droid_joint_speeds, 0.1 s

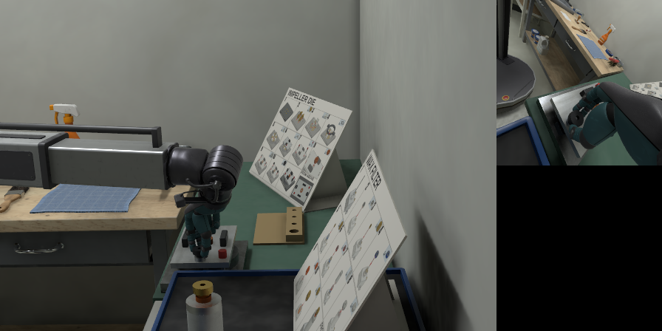R joints 48 89 225 29 -112 -125, 518 -416 990, 0 0 -100, 13 99 0, 22, tips 15 29 121, 24 67 123, 6 66 122, -8 31 76, -18 32 68. Torso joints 700. Base. Camera -135 -1651 1573, 51 81 -28, 84 -54 -4

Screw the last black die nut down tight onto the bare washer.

[0.19, -0.01, -0.197, 0.42, 1.07, 1.64, 0.93, 0.000, 0.000, 0.000, 0.003, -0.012, -0.011, 0.005, -0.010, -0.002, 0.001, -0.005, -0.023, 0.011, -0.001, -0.024, 0.000, 0.000, 0.000, 0.00]
